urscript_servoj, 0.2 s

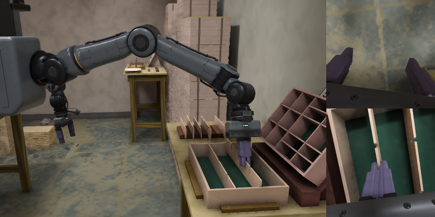R joints 5 112 -89 54 -39 45 41, -69 -905 917, -34 -11 -93, -31 95 0, 3. L joints 84 15 -108 103 -63 -10 -94, 390 -5 747, 1 -14 -99, -100 -1 -1, 94. Torso joints 325. Base. Camera -871 -855 1291, 94 23 -26, 24 -97 -1
servoj([0.0884, 1.9623, -1.5484, 0.9378, -0.6748, 0.7800, 0.7139]) # right
rq_move(248) # right
servoj([1.4614, 0.2621, -1.8876, 1.7918, -1.1080, -0.1781, -1.6394]) # left
rq_move(0) # left
set_torso([0.325])
set_base([0.000, 0.000, 0.0000])

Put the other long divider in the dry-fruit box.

servoj([0.0936, 1.9540, -1.5518, 0.9365, -0.6719, 0.7727, 0.7166]) # right
rq_move(255) # right
set_base([0.000, 0.000, 0.0001])
